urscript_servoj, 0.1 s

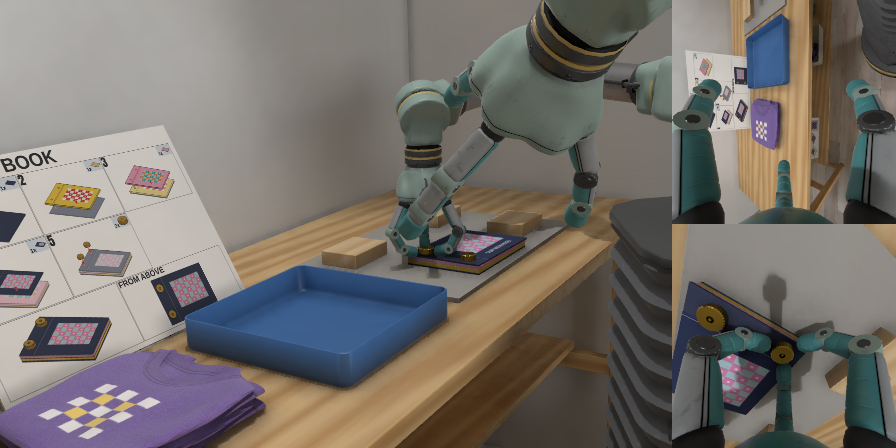R joints 97 61 -103 105 -119 99 -140, 465 -356 28, 0 0 -100, 89 -45 0, 33, tips 0 -24 133, 21 12 133, -21 12 133. L joints 139 -9 112 116 20 133 33, 405 289 283, 33 -66 -68, -91 -2 -41, 142, tips 0 82 147, 71 -41 147, -71 -41 147. Torso joints 258. Base. Camera 441 946 411, 13 -96 -24, -99 -12 -5
servoj([1.6915, 1.0711, -1.7917, 1.8396, -2.0813, 1.7345, -2.4500]) # right
rq_move(196) # right
set_thumb([0.000, -0.024, 0.133]) # right
set_index([0.021, 0.012, 0.133]) # right
set_middle([-0.021, 0.012, 0.133]) # right
servoj([2.4277, -0.1502, 1.9477, 2.0254, 0.3423, 2.3299, 0.5822]) # left
rq_move(0) # left
set_thumb([0.000, 0.082, 0.147]) # left
set_index([0.071, -0.041, 0.147]) # left
set_middle([-0.071, -0.041, 0.147]) # left
set_torso([0.258])
set_base([0.000, 0.000, 0.0000])

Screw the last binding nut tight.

servoj([1.6926, 1.0713, -1.7942, 1.8383, -2.0788, 1.7318, -2.4752]) # right
set_base([0.000, 0.000, 0.0002])
